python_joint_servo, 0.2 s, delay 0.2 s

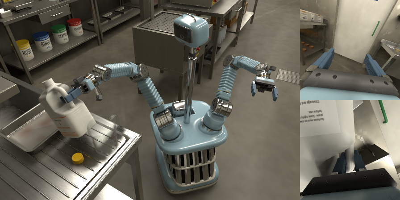R joints 2 -25 -26 76 -36 25 27, 294 -690 1141, 71 -71 -3, 66 65 38, 26. L joints -19 -52 -15 128 26 34 129, 320 263 980, 86 -51 -7, -50 -86 9, 94. Torso joints 253. Camera 1083 -486 1704, -77 15 -63, 22 97 -4
right.servo_j([0.028, -0.434, -0.461, 1.323, -0.636, 0.434, 0.466])
right.gripper.move(0.026)
left.servo_j([-0.340, -0.906, -0.265, 2.232, 0.457, 0.587, 2.256])
left.gripper.move(0.094)
torso.move(0.253)

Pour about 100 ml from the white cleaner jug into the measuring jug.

right.servo_j([-0.012, -0.403, -0.464, 1.213, -0.614, 0.497, 0.430])
right.gripper.move(0.000)
left.servo_j([-0.341, -0.908, -0.268, 2.234, 0.456, 0.586, 2.254])
